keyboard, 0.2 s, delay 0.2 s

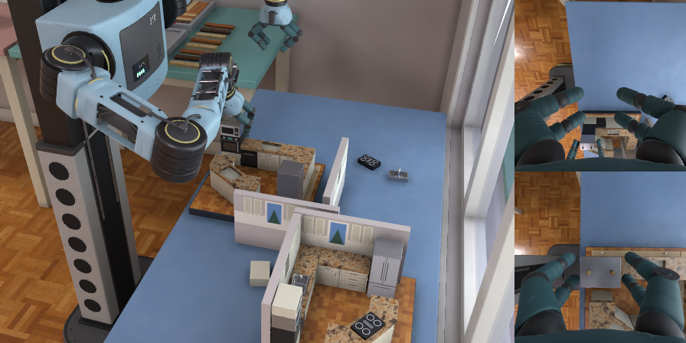R -67 762 1253, 11 91 40, 97 0 -26, 66, tips 19 -41 131, 19 41 131, -19 41 131, -19 -40 131. L 47 668 1491, 0 100 0, 96 0 -28, 37, tips 19 27 111, 19 -27 111, -19 -27 111, -19 27 111. Base. Camera 894, 0 59 81, 100 0 0

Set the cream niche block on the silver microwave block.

R> d2 r29 s16 q4 z16 L> x1
